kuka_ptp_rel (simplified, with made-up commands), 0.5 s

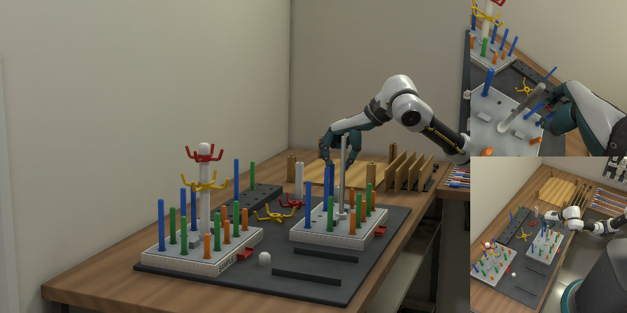R joints 1 20 125 -8 -86 38, 428 -362 160, 17 -8 -98, 82 -54 18, 25, tips 15 26 124, 24 65 126, 6 68 125, -10 40 66, -21 39 60. Torso joints 439. Base. Camera 925 1207 541, -15 -96 -22, -99 16 0

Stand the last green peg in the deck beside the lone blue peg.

PTP_REL {A1 0.91, A2 0.60, A3 0.69, A4 0.68, A5 -1.54, A6 -0.10}
GRIP(26.3)
SET_index({index_x 0.0, index_y 1.8, index_z -1.0})
